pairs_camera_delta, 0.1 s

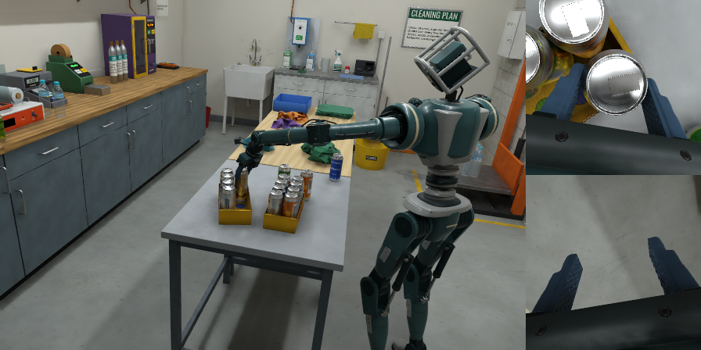R 749 -162 2148, -7 92 38, -90 -22 37, 68. L -91 -4 1827, -38 72 59, 64 -26 73, 57. Base. Camera 1659, 7 -92 -39

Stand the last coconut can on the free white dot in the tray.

R: position x=+0 y=+0 z=+0 | L: position x=+0 y=+9 z=+3 rotation rx=+0.0 ry=-0.1 rz=+0.1 grip=+11 | base forward=+0 left=+0 turn_left=+0.0
